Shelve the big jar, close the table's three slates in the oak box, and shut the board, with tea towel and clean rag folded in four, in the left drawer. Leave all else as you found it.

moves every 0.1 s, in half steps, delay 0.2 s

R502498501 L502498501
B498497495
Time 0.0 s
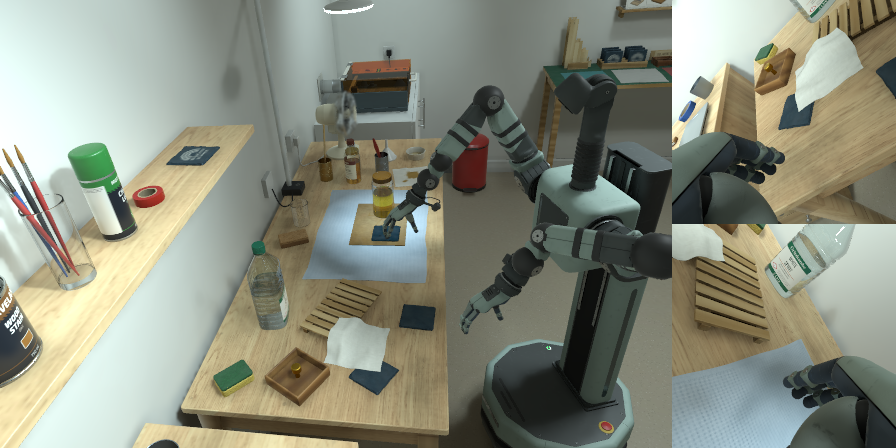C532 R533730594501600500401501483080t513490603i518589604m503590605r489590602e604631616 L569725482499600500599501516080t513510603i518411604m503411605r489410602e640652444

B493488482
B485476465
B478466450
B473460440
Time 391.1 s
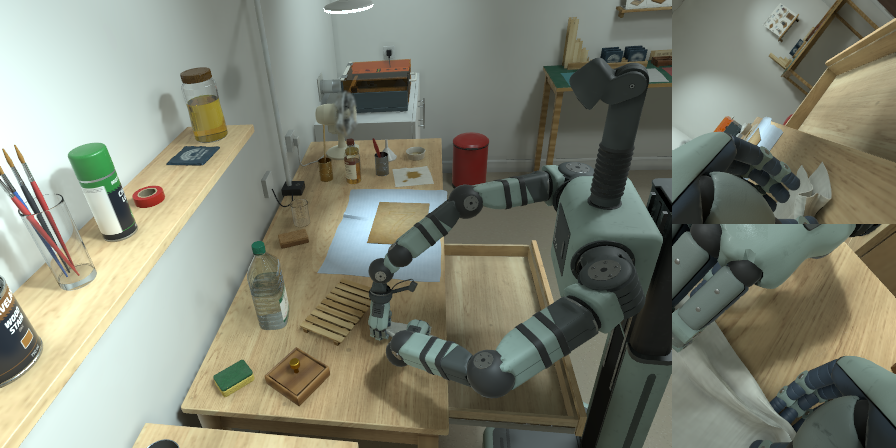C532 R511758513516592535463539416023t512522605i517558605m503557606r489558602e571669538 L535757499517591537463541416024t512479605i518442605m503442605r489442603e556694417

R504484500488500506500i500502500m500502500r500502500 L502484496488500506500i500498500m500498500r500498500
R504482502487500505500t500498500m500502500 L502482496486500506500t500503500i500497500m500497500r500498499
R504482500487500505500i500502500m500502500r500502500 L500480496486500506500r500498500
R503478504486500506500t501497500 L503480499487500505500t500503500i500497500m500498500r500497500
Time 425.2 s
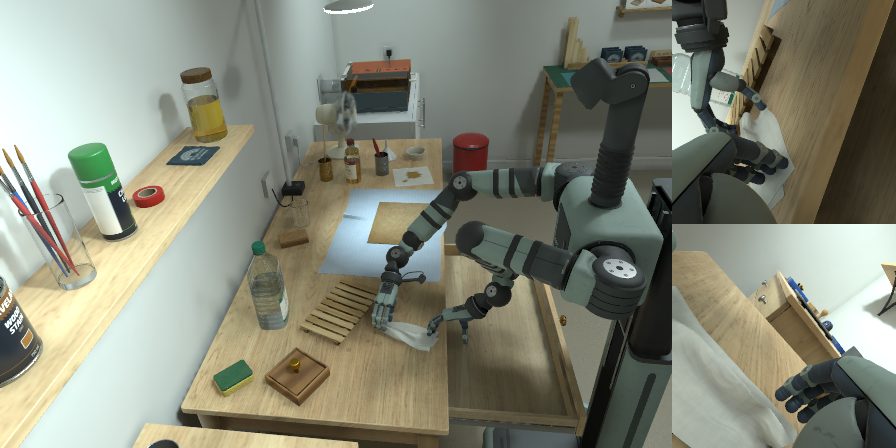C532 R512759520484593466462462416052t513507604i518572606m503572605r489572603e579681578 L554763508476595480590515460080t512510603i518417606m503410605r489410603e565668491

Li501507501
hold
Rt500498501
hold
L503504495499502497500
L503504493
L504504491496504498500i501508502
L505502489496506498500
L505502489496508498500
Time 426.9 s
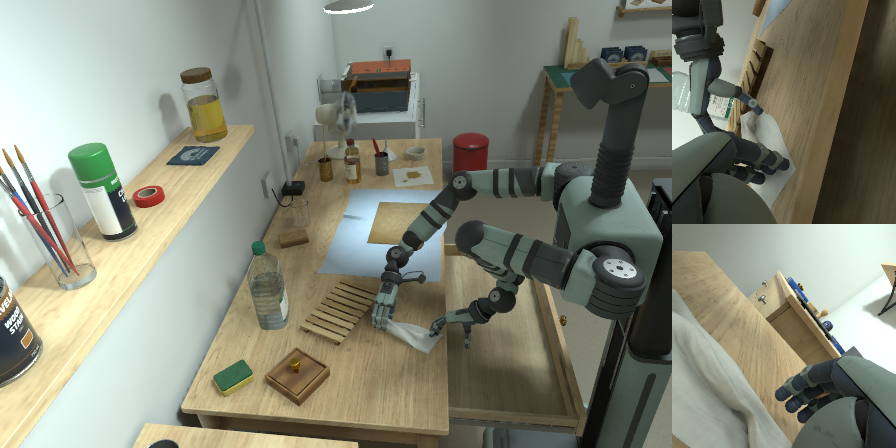C532 R512759520484593466462462416053t513506605i518572606m503572605r489572603e579681578 L555762505472594480584514448080t513510603i517420606m503410605r489410603e565668491

Rt500499499 L503502490498506499500
hold
Li500503501
Li500504501
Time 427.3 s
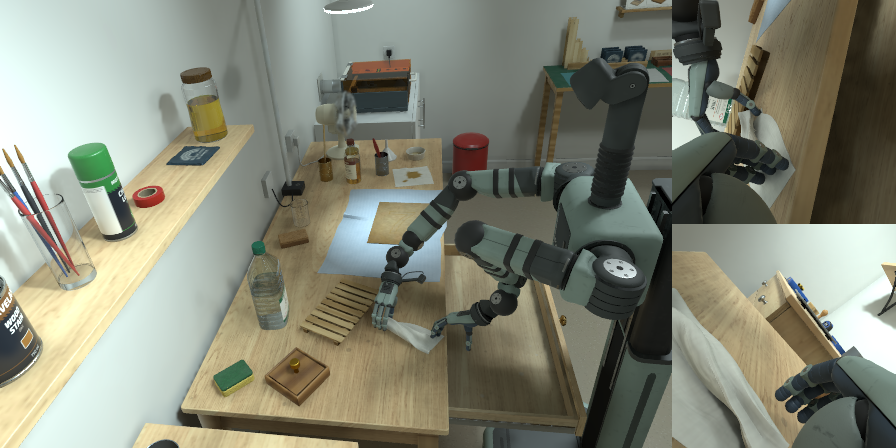C532 R512759520484593466462462416053t512506604i518572606m503572605r489572603e579681578 L556762503471594481582514444080t513510603i518419606m503410605r489410603e565667491

R501500498
Li500505501
hold
Rt500499501 Li500506501
R503502499 Li500505501
hold
R501502498t500499500
Rt500499500 L502502496
hold
Li500504501
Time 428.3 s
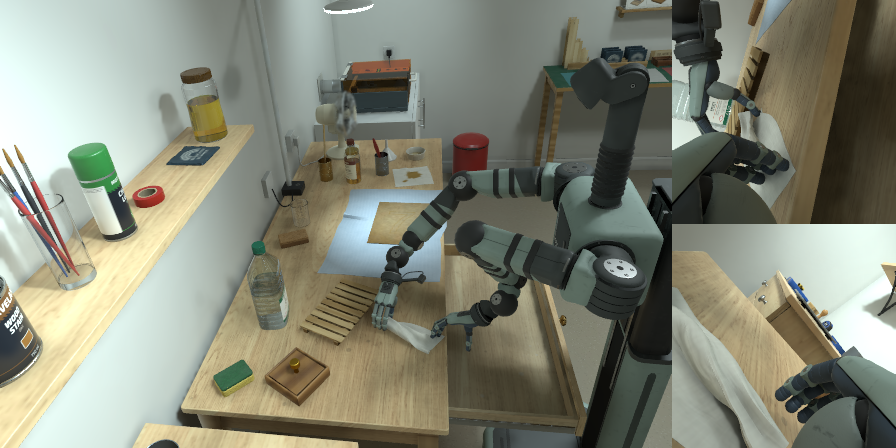C532 R512759520484593466462462416052t513507605i518572606m503572605r489572603e579681578 L556762503471594481582514444080t513510603i517420606m503410605r489410603e565667491

R504500497
Li500503500
hold
R501502498 Li500502500
R501500498 Li500503501
Li500504501
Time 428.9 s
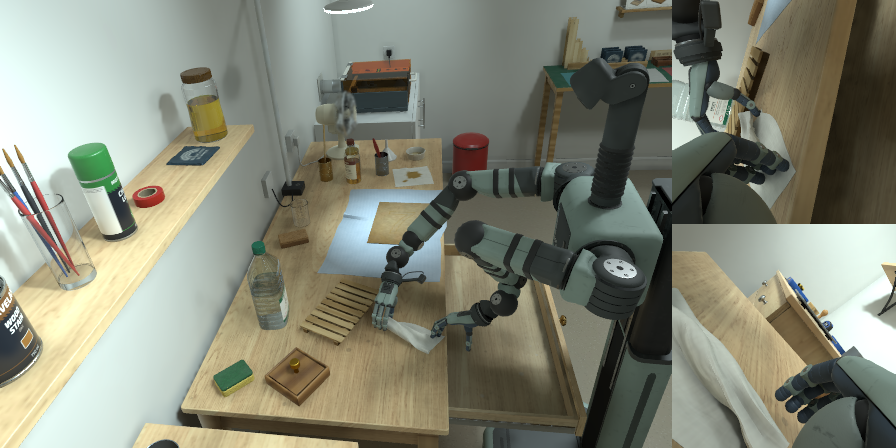C532 R512759520484593466462462416052t513507605i518572606m503572605r489572603e579681578 L556762503471594481582514444080t513510603i517420606m503410605r489410603e565667491

Li501503501
Li501502500
hold
Li501501500
Li501502501
hold
Rt500498500
Li501501500
R502502496
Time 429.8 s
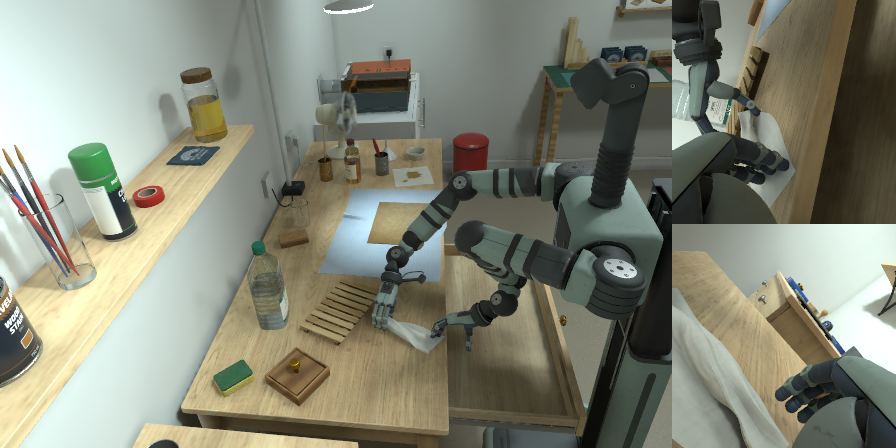C532 R512759520484593466462462416053t513507605i518572606m503572605r489572603e579681578 L556762503471594481582514444080t513510603i517420606m503410605r489410603e565667491

Li501500500
Li501500500
R501500498 Li501499500
hold
R501502498
hold
R503500499
Li501500500
Rt500499499 Li501499499
R501502498
R501500498
Rt500499500
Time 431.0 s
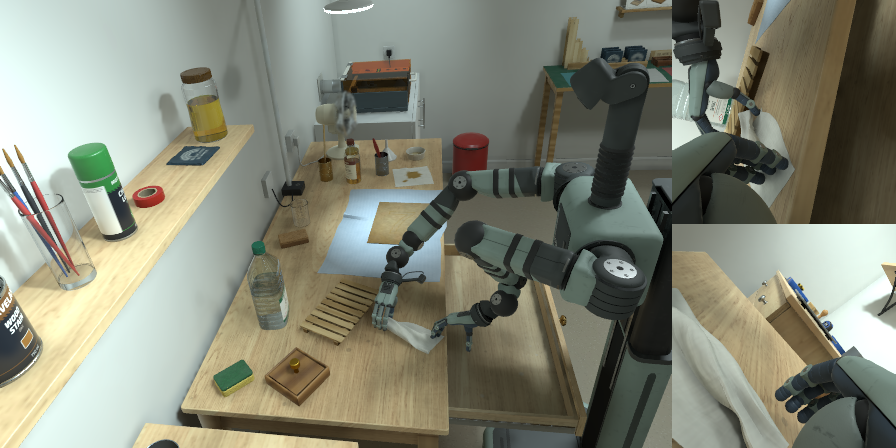C532 R512759520484593466462462416052t513507604i518572606m503572605r489572603e579681578 L556763503471594481582514444080t513510603i518418605m503410605r489410603e565667491

R501500498 Li500502501
Li500503501
hold
Li500504501
Rt500499501
Li500504501
Li500505501
R504502497t499499500
hold
Li501504501
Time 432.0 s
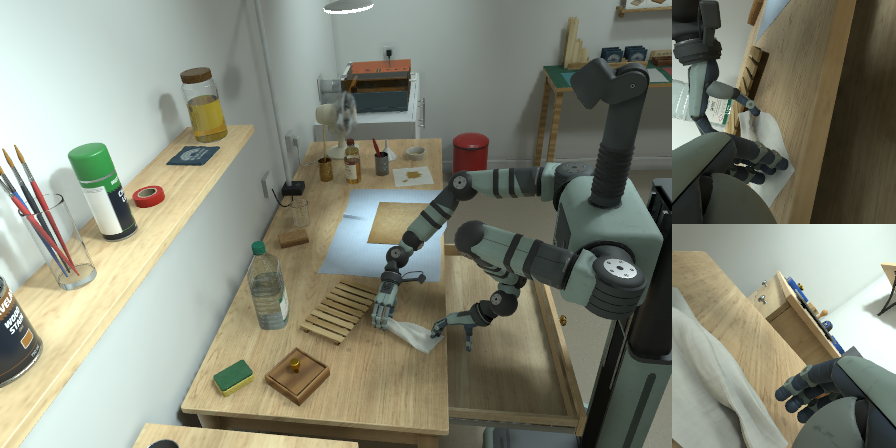C532 R512759520484593466462462416052t513507605i518572606m503572605r489572603e579681578 L556762503471594481582514444080t513510603i517419606m503410605r489410603e565667491

R501500498
Rt500499500
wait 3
Li501503500
hold
Li501502500
Li501504501
hold
Li500505501
Li500504501
hold
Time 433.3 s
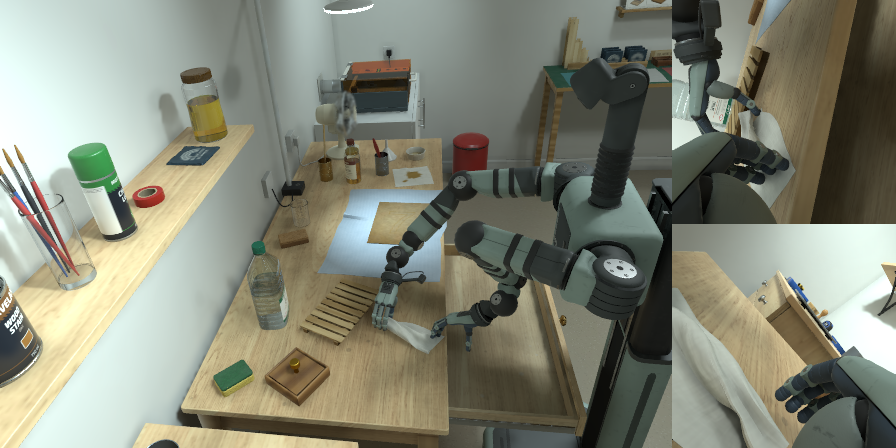C532 R512759520484593466462462416052t512507605i518572606m503572605r489572603e579681578 L556762503471594481582514444080t513510603i517420606m503410605r489410603e565667491

hold
R500492500 Li501503500
R499484502
R497474505503500499500 Li501502500
R497466510505500498500 Li501504501
R498462513508500497500 Li500505502
R500462513509500495500
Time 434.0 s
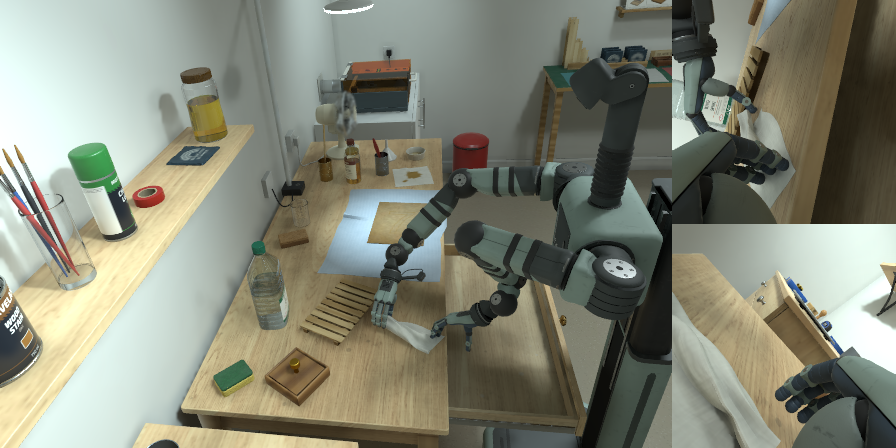C532 R511755522485593467462464415053t512506605i518572606m503572605r489572603e579676580 L556762503471594481582514444080t513510603i517420606m503410605r489410603e565667491

R498462513509500495500 Li500503500
R497464512509500495500 Li501502500
R497472510508498497500 Li501500499
R502480505505498498500 Li501500500
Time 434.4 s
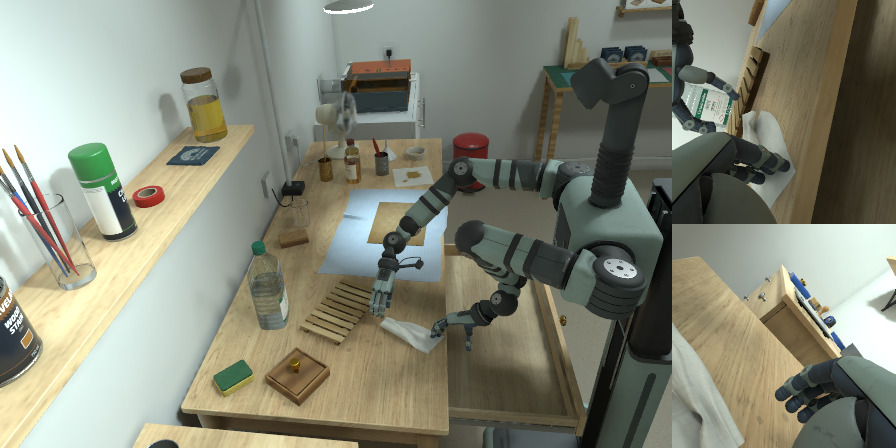C532 R511747525488595473460470413053t512506605i518572606m503572605r489572603e579667580 L556762503471594481582514444080t513510603i517420607m503410605r489410603e565667491

R502488501503500499500 Li501499500
Li501501500
R501498498 Li501500500
hold
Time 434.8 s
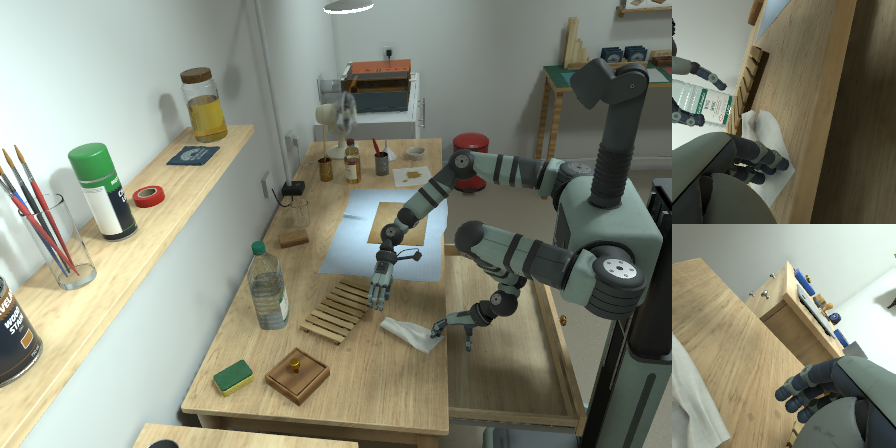C532 R511744527489596476461474412053t512506605i518572606m503572605r489572603e579664580 L556762503471594481582514444080t513510603i517419606m503410605r489410603e565667491

Li501502501
hold
Li501501500
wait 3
Li501502501
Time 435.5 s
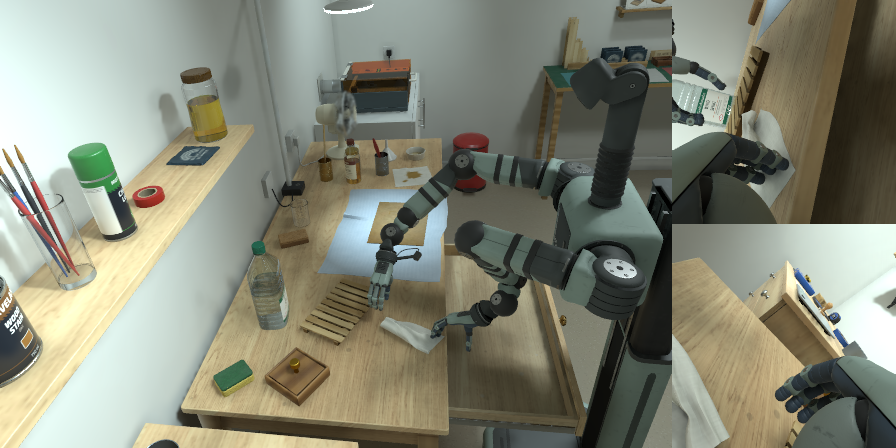C532 R510744527489596476461473412053t512506605i518572606m503572605r489572603e579664580 L556762503471594481582514444080t513510603i517419606m503410605r489410603e565667491

Li501503501
hold
Li501502500
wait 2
Li500503501
Li500504501
hold
Li501502500
hold
Li501502501
Li500504501
hold
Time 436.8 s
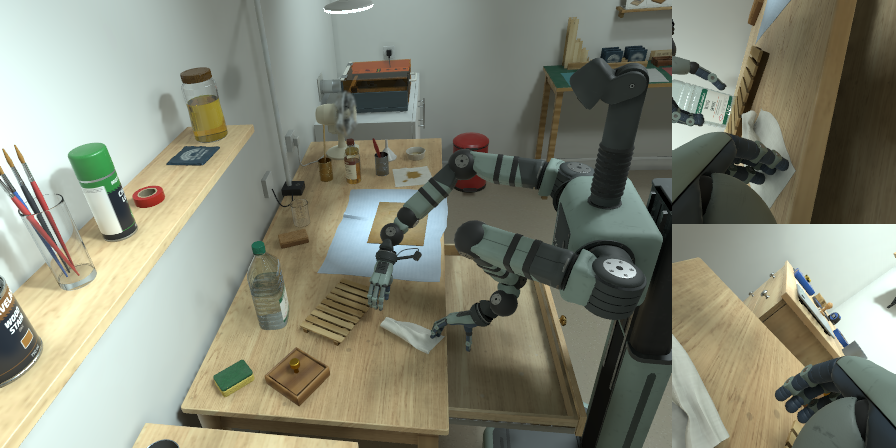C532 R510744527489596476461473412053t512506605i518572606m503572605r489572603e579664580 L556762503471594481582514444080t513510603i517419606m503410605r489410603e565667491

Li501503500
Li501502500
hold
Li501503501
Li501504501
hold
Li501503501
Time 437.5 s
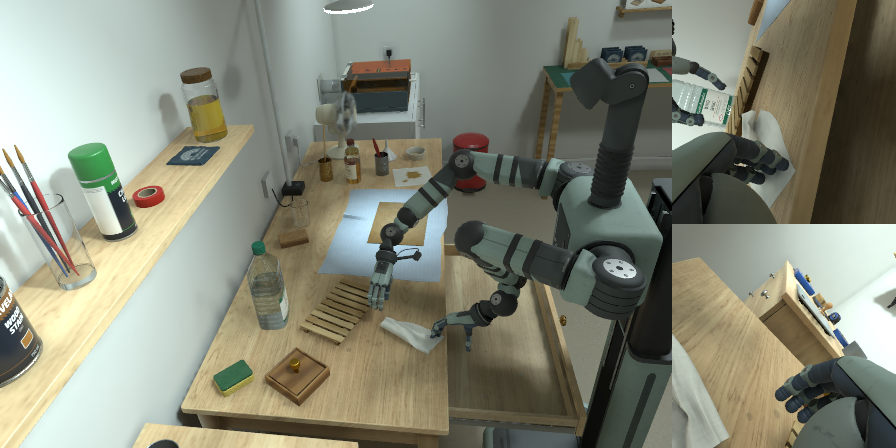C532 R510744527489596476461473412053t512506605i518572606m503572605r489572603e579664580 L556762503471594481582514444080t513510603i517420606m503410605r489410603e565667491

hold
hold
Li501502500
hold
Li501501500
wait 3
Li500501500
hold
hold
Li501502501
hold
Li501503501
Li501502500
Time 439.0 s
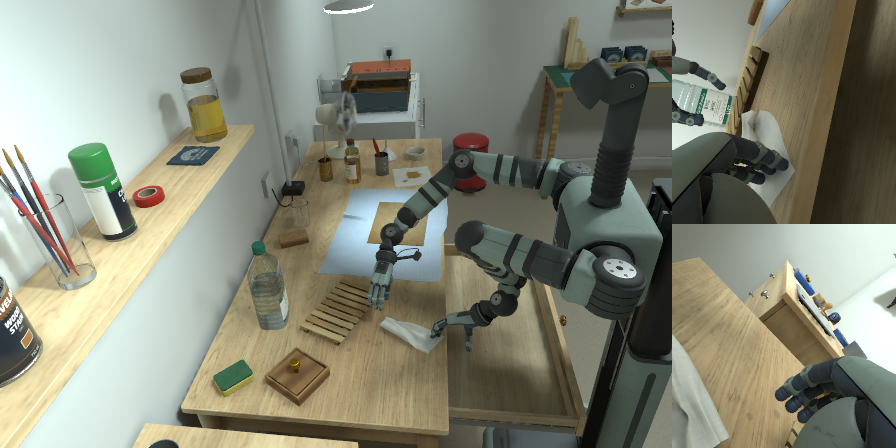C532 R511744527489596476461473412053t512506605i518572606m503572605r489572603e579664580 L556762503471594481582514444080t513510603i517419606m503410605r489410603e565667491

Li501501500
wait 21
Li501501500
hold
hold
Li500502501
hold
hold
Li501501500
hold
